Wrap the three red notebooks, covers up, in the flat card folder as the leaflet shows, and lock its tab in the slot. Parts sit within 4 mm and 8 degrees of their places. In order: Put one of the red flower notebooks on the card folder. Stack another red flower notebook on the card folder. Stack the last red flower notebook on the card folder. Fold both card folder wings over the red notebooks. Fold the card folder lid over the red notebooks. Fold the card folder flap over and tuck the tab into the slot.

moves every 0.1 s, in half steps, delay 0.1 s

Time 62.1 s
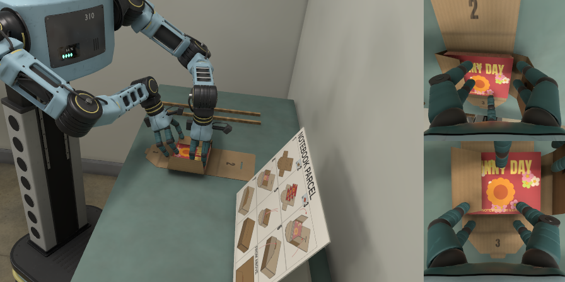C533 R484691537546588494486500401075t519452630i519544631m481543631r481456631e427631473 L506686519502599517487517402071t519544631i519457631m481456631r481543631e495630586

Rt499503500 L497516505
Rt500502500 L498506510
Rt500502500 L499502511
L499500511
L499498508
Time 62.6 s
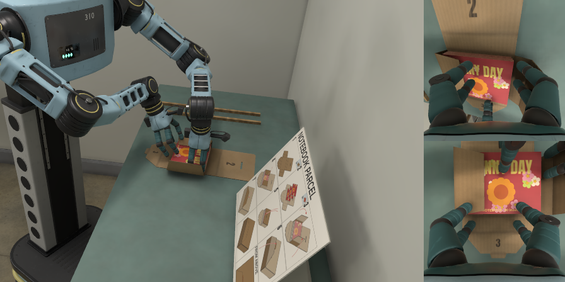C533 R484691538546588493486500401071t518456631i519544631m481543631r481456631e427631473 L506690520503597525487525404071t519544631i519457631m481456631r481543631e494631581

L498498507
hold
hold
hold
L499500501
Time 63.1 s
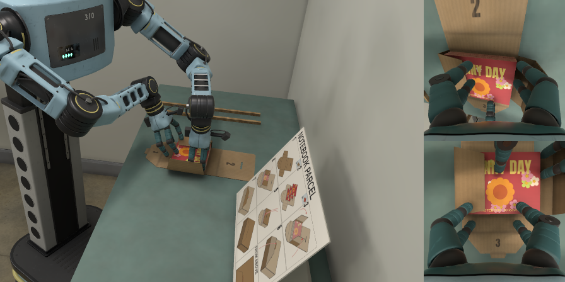C533 R484691537546588493486500401071t518457631i519544631m481543631r481456631e427631473 L506690521503597525487525404071t519544631i519457631m481456631r481544631e494631583

hold
Rt501500500 L498502504
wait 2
Rt500499500
L499494499
L499488499
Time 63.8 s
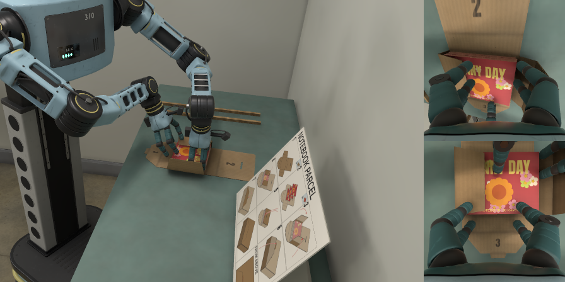C533 R484691537546588494486500401071t519457631i519544631m481543631r481456631e427631473 L506690522503597525487525404071t519544631i519457631m481456631r481544631e494631583

L498474504490500501500
L499464511476500503500
Rt499499500 L500464527464500505500
L503470540457500506500
L504480550456500507500
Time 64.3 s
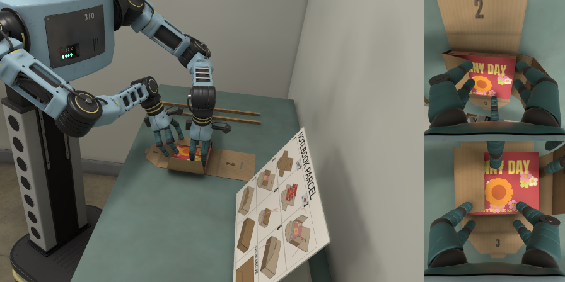C533 R484691537546588494486500401071t519456631i519544631m481543631r481456631e427631473 L507686523502599514487515402071t519544631i519457631m481456631r481544631e495629591

L505486551453500507500
L504490547453502507500
R497500500 L502492541451502508500
L499492533451500508500
L500494527451500508500
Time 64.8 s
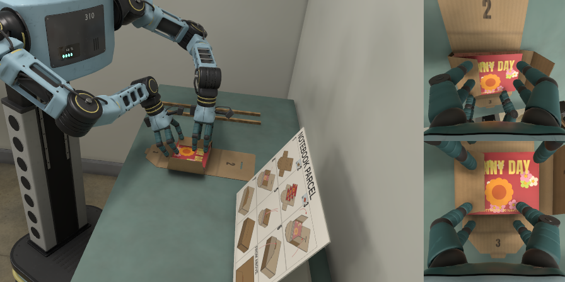C533 R484691538546588494486500401071t518456631i519544631m481543631r481456631e427631473 L508683532497598481486480403071t519544631i519457631m481456631r481544631e490620616

L499496523453500507500
L500502521454500506500
L500510516461500505500
R497498500 L502516511470498502500
R490488501 L501514507483498502500
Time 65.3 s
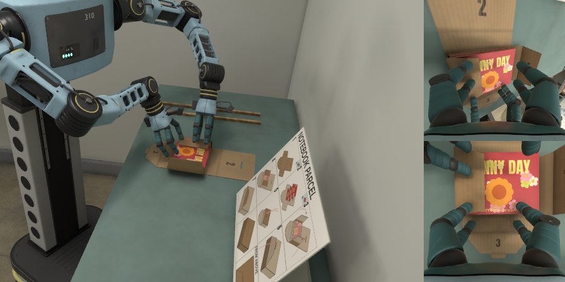C533 R484691538546588494486500401071t518456631i519544631m481543631r481456631e427631473 L507682536493586450487449415071t519544631i519457631m481456631r481544631e484608630

R483478499
R475466493505498503500 L499502501497500500500
R470462481511496506500t500501500 Li500499500
R470466463520494514500 Li500498500
R472472450529492520500
